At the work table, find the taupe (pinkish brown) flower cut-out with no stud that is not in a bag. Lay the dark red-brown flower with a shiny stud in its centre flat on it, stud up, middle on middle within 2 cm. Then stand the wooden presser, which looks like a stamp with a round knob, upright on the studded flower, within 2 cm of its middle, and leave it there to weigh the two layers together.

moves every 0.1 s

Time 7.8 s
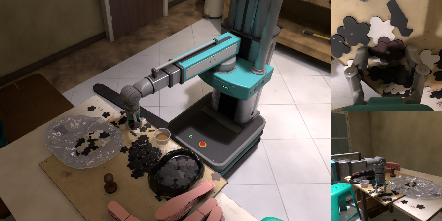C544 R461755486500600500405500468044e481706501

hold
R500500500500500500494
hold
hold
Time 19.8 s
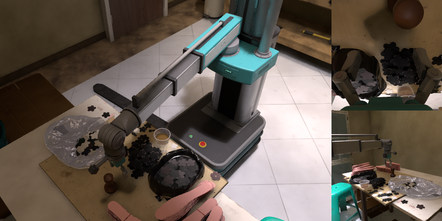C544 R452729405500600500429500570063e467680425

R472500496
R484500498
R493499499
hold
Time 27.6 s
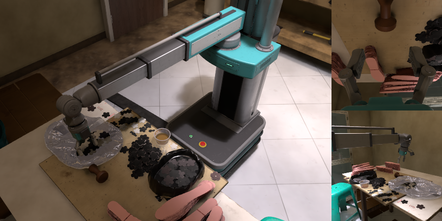C544 R424718423519597483569500573055e434671448

R497500500499504500500
R500500500500501500500
R500500500
hold
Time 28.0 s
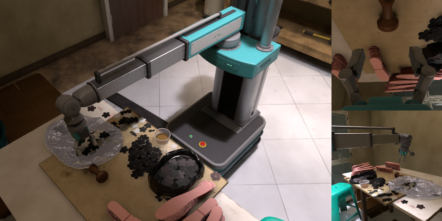C544 R424718423518597482571500570055e434671449

hold
R500504501e500504501
R500510500e500510501
R500516500e500517500
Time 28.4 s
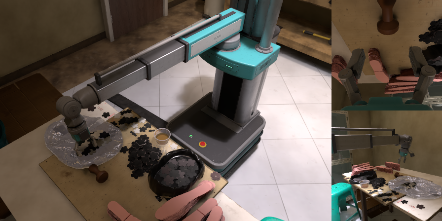C544 R424721423518597482571500571055e434673449

R500522500e501519499
R500527500e501522499
R500528500e501522499
R501528500e501521499
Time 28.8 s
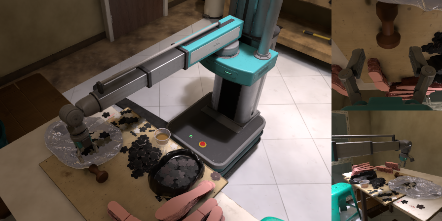C544 R424731423517597483571500571055e434682448

R501527500e500521500
R500527500e500521500
R500527500e500521500
R500527500e500521500
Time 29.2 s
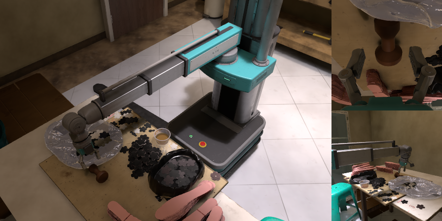C544 R424741423517597482571500571055e434692448

R500527500e500521500
R500527500e500521500
R500525500e500521500
R500521500e499521501
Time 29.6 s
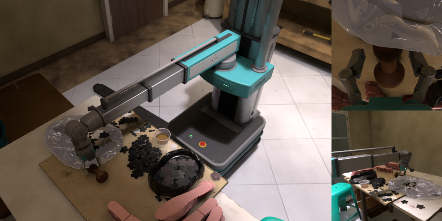C544 R424751423518597482571500571055e434702448

R500514500e499515501
R500505501e499506501
hold
R500499500
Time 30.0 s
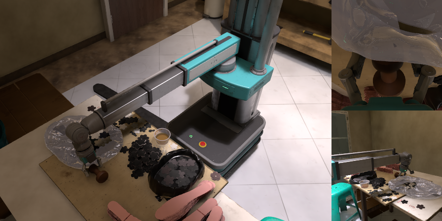C544 R424753424518597482571500571055e434706449

hold
hold
hold
hold
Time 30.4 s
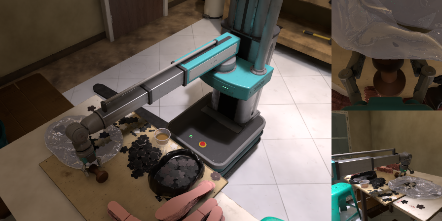C544 R424753423518597482571500571055e434706449

hold
hold
hold
hold
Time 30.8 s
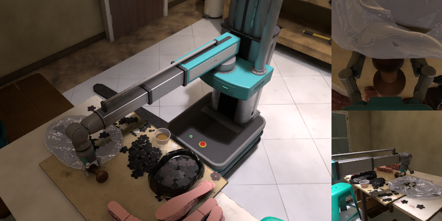C544 R424753423518597482571500571055e434706449

R500500500500500500473
hold
hold
hold
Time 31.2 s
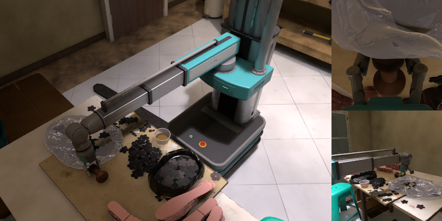C544 R424753423518597482571500571038e434706449

hold
hold
hold
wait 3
R500499500
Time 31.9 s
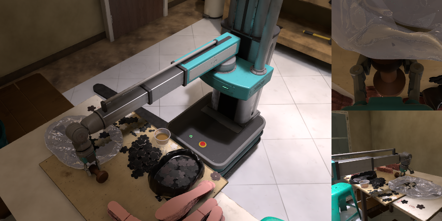C544 R424753423518597482571500571036e434706449

R500494500e500494500
R500486500e500487500
R500479500e499481501
R500474500e499478501
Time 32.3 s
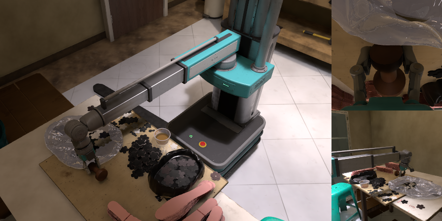C544 R424748423518597482571500571036e434701449

R500471501e498478502
R500472501e499478502
R500472500e499479501
R500472500e499479500
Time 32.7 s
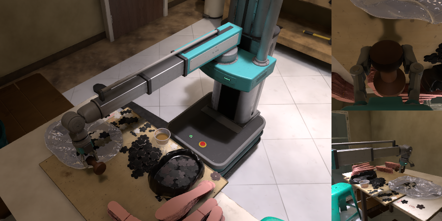C544 R424738424519596481571500571036e433691449

R500473500e500479500
R500473500e500479500
R501472500e500479500
R501474500e500479500
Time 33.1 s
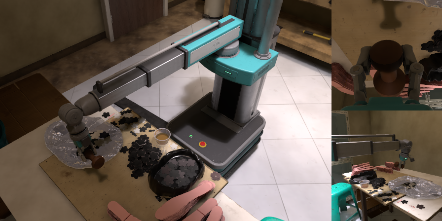C544 R424728423519596481571500571036e434681449

R500479500e501479499
R500487500e500487499
hold
hold
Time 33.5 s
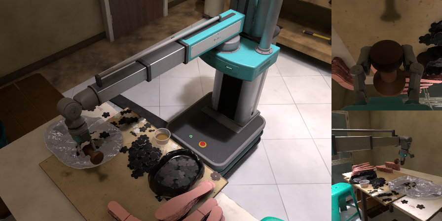C544 R424722423518597482571500571036e434675449

hold
hold
R503500502501499501500
R507501506502497502500
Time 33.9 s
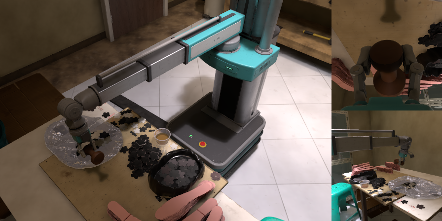C544 R425722424517597483570500571036e435675449

R514502510503495504500
R520502514505493506500
R525502517507490508500
R526502518507489509500
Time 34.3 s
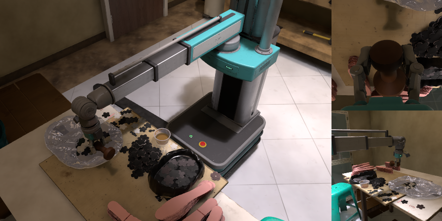C544 R434723431509599493560500580036e446675451

R526502518507489510500
R525501517507489510500
R523500515506489511500
R523499513506489511500
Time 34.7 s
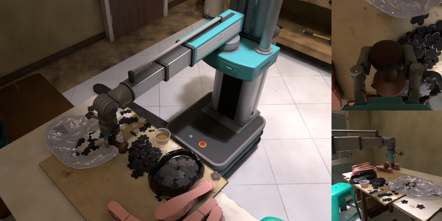C544 R445724438493600503546500589036e463675454

R523498511505489511500
R522497509505488511500
R521496508504489511500
R521495506503489511500
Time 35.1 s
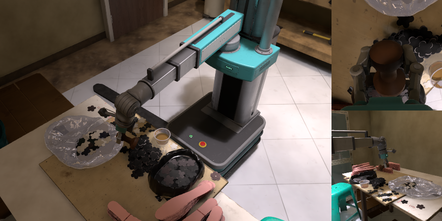C544 R455722441475597508530500595036e480675457

R521494505503489512500
R521493503503489512500
R522492501502489512500
R522491499501489512500
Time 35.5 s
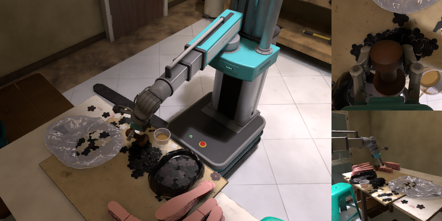C544 R464719442456590505513500599036e497675460

R523491498501489512500
R524490496501489512500
R524489494500489512500
R525487493499488512500
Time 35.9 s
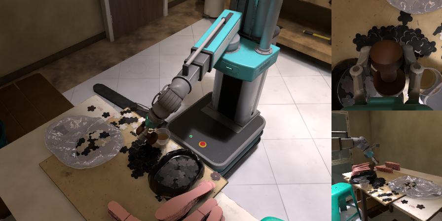C544 R475714440440580497495500600036e514675463

R527487492499488512500
R528486491498489512500
R529485489497489512500
R530485488497489511500
